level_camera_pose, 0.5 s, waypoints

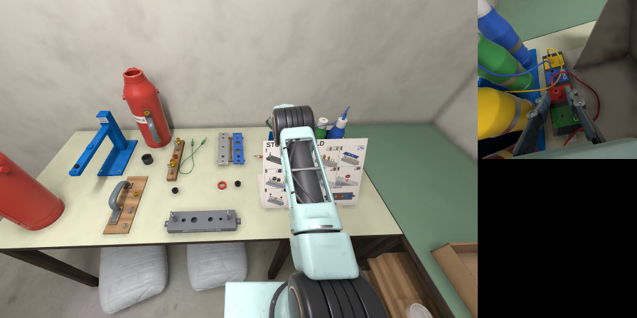R 331 712 684, 63 78 3, 5 0 -100, 37. Base. Head 0 47. Camera 782, 0 73 68, 100 0 0
R583678421563578503505500400037 B500500500 E500500

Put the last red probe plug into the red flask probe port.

R563658421550587498495501400037
